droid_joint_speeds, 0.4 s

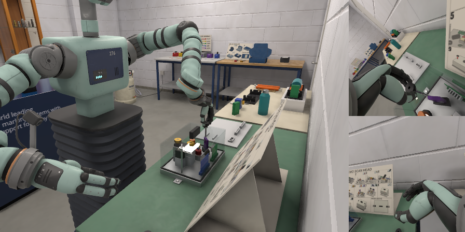R joints 14 69 -2 84 131 -58 28, 510 -419 212, 14 81 -57, 99 -17 0, 35, tips 13 15 104, 20 63 105, 6 63 105. L joints 108 23 -115 81 -116 106 -58, 491 99 135, 0 0 -100, -13 -99 0, 19, tips 14 -23 104, 20 -55 105, 5 -56 105. Torso joints 315. Base. Camera 803 -643 469, -49 80 -36, 85 52 -2

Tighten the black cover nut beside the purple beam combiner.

[-0.01, 0.00, 0.01, 0.00, 0.00, 0.00, 0.00, 0.56, 0.000, 0.000, 0.000, 0.000, 0.000, 0.000, 0.000, 0.000, 0.000, 0.13, 0.44, -0.13, 0.94, -0.76, -0.96, -0.46, 0.95, 0.000, 0.000, 0.000, 0.000, 0.000, 0.000, 0.000, 0.000, 0.000, 0.000, 0.000, 0.000, 0.000]
